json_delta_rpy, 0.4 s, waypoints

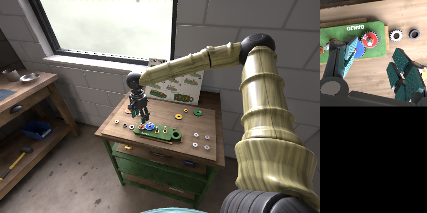R 684 -230 118, 0 0 -100, 93 36 0, 66. Base. Head -29 40. Camera 125 -43 676, 67 -38 -64, -49 -87 0

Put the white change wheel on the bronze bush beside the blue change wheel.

{"arm": {"position": {"x": 22.7, "y": 29.3, "z": -2.4}, "rotation": {"roll": 0.2, "pitch": -0.3, "yaw": 43.4}}, "head": {"pan": 0.1, "tilt": 0.0}}
